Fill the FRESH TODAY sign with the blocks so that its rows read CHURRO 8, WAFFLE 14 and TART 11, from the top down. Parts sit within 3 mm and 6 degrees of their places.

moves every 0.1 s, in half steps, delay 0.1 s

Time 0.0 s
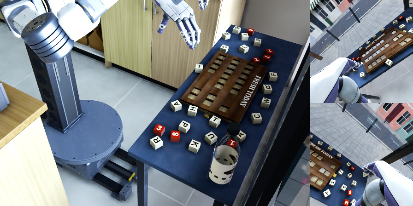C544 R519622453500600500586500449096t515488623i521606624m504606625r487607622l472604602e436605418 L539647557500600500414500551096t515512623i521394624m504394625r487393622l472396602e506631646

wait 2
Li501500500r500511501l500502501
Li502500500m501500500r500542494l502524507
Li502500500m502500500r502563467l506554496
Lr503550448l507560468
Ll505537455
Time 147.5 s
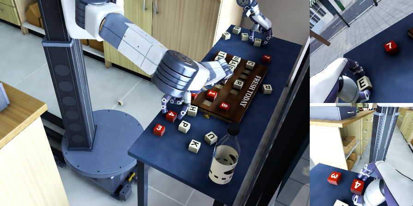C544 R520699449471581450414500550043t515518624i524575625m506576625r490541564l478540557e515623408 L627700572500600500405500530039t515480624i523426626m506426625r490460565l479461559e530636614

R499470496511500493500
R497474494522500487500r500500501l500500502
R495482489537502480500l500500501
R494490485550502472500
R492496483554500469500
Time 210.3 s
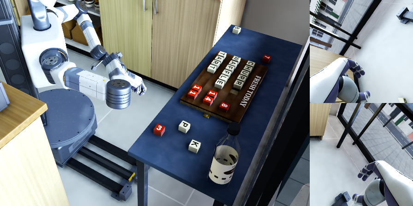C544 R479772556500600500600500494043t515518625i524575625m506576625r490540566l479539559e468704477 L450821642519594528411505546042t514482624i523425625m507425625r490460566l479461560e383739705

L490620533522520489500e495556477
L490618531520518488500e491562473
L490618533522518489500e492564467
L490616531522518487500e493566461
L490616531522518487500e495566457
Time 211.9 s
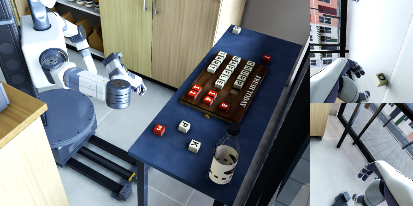C544 R479772556500600500600500494043t515518625i524575625m506576625r490540566l479539559e468704477 L447876658548574547430500572042t514482624i523425625m507425625r490460566l479461560e380769687

L502512500504500497500t501498500i500501500m500501500r499500500l500500499
L500512498505500495500t500502500i500499500m500499500l500500501
L500512498505498495500l500500501
L500514498r500500501
L500514500502500496500
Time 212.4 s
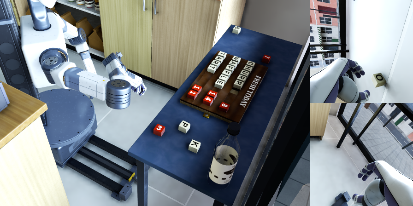C544 R479772556500600500600500494043t515518625i524575625m506576625r490540566l479539559e468704477 L447879658550571550430500571041t515481624i523425625m507425625r490460566l479461560e380771685

L500512500502500496500
L500512500504500497500
L500512500
L500514498502500498500
L500514500
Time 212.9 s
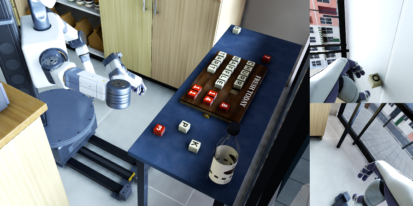C544 R479772556500600500600500494043t515518625i524575625m506576625r490540566l479539559e468704477 L447882658552569551430500571041t515481624i523425625m507425625r490460566l479461560e381774681

L500512500502500498500
L500512500
L500512498
L500514500
L500512500
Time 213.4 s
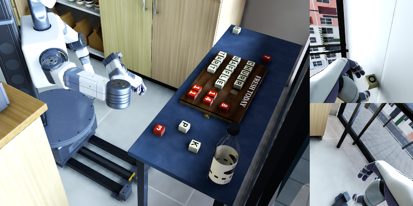C544 R479772556500600500600500494043t515518625i524575625m506576625r490540566l479539559e468704477 L447885658552567552430500571041t515481624i523425625m507425625r490460566l479461560e381777678

L500512500
L500512500
L500514500
L500512500
L500512500
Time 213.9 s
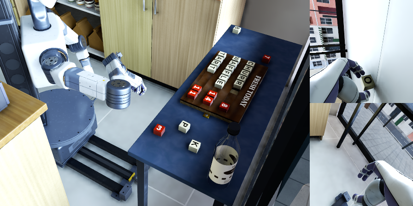C544 R479772556500600500600500494043t515518625i524575625m506576625r490540566l479539559e468704477 L447888658552567552430500571041t515481624i523425625m507425625r490460566l479461560e381779675

L500512500
L500512500
L500508500
L500504500
hold
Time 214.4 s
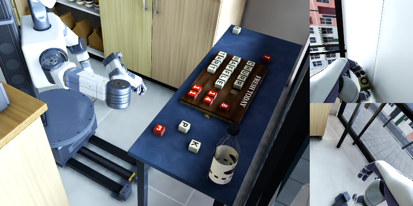C544 R479772556500600500600500494043t515518625i524575625m506576625r490540566l479539559e468704477 L447890658552567552430500571041t515481624i523425625m507425625r490460566l479461560e382781672

Li501500500
hold
Lt500497500i501503500m500503500
L498500500t500491500i501504500m500505500
L494498497t500496500i500504500
Lt500497500i500505500m500505500
Lt500498500i500505500m500504500
Li500504500m500504500
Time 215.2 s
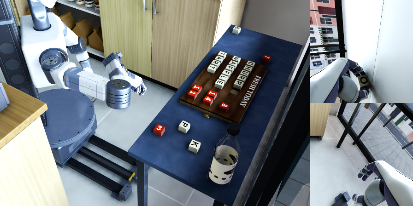C544 R479772556500600500600500494043t515518625i524575625m506576625r490540566l479539559e468704477 L446890657552568552430500571031t515476624i524430625m507430625r490460566l479461560e382780673

Lt501500500i500501500m500501500
Lt501492498i499503499m499503498r500500498l500500499
L500498500t501484496i499506498m499506497r500500497l501500497
L500492500498498500500t501481495i499508498m499508497
L502482498496496501500r500500497l501499497
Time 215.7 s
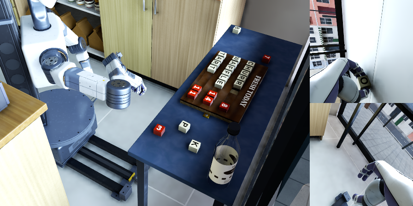C544 R479772556500600500600500494043t515518625i524575625m506576625r490540566l479539559e468704477 L447890657552567552430500571026t515474624i523432625m506433624r490460565l479461558e382780673

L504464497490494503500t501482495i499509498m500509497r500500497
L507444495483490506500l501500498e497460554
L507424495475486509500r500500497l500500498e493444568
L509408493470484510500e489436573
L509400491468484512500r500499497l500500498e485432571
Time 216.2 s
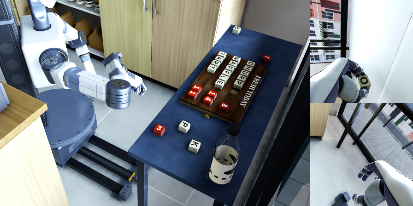C544 R479772556500600500600500494043t515518625i524575625m506576625r490540566l479539559e468704477 L447880656546575548425504566025t515473624i523433625m506433624r490460560l479461555e381773683

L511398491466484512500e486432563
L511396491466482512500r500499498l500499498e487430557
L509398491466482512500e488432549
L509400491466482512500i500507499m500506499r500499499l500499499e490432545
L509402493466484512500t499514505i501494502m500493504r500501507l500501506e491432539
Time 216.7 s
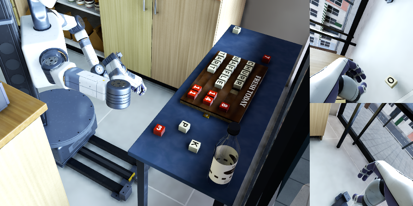C544 R479772556500600500600500494043t515518625i524575625m506576625r490540566l479539559e468704477 L449855653531590530415513551003t516458620i522440623m506441622r490459557l478460552e377756698

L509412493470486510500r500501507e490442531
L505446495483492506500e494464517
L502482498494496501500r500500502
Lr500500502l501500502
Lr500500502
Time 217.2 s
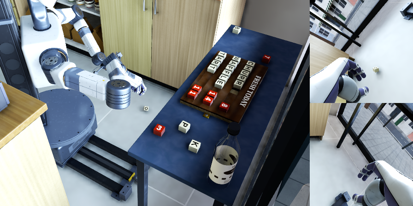C544 R479772556500600500600500494043t515518625i524575625m506576625r490540566l479539559e468704477 L450838651523596515410515540022t515472625i523435625m506434626r490460564l478461558e375744705

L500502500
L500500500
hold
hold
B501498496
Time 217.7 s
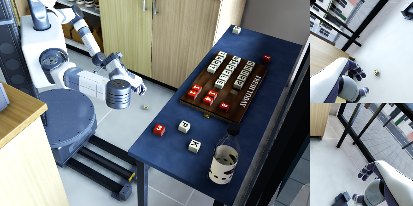C544 R479772556500600500600500494043t515518625i524575625m506576625r490540566l479539559e468704477 L450839651523596515410516540023t515472625i523434625m506434626r490460566l479461559e375745705

B505494485
B510489468
B516483451
B520478439
B524475430
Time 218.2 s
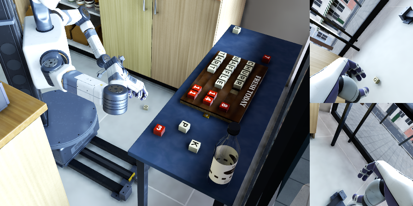C544 R482772544500600500599500486043t515518625i524575625m506576625r490540566l479539559e465704466 L461839642524596513413516547023t515472625i523435625m506434626r490460566l479461559e390745701

B527476427
B527479429
B525482436
B521486448
B515491463
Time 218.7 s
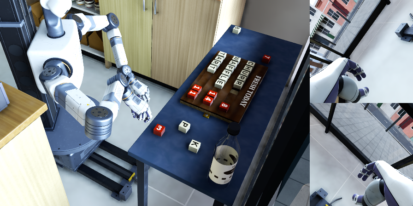C544 R489772507500600500593500463043t515518625i524575625m506576625r490540566l479539559e453704436 L492839607526596507427516567023t515472625i523434625m506434626r490460566l479461559e438745682

B508495480
hold
hold
hold
hold
